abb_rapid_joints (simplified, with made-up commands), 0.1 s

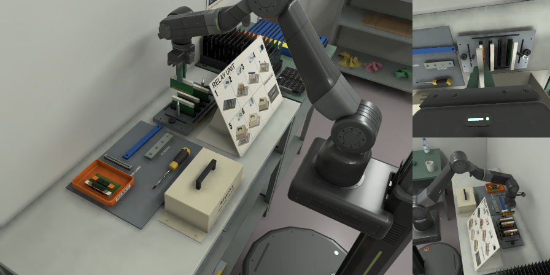R joints 0 53 59 0 68 0, 689 -62 182, -1 0 -100, 0 -100 0, 11. Torso joints 527. Base. Camera 74 901 934, 34 -66 -68, -87 -50 5
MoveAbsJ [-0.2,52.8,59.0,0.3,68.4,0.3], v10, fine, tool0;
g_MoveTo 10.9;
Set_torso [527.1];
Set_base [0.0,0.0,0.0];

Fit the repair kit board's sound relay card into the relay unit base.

MoveAbsJ [4.1,53.1,58.8,-0.3,68.2,-3.3], v300, fine, tool0;
g_MoveTo 0.1;
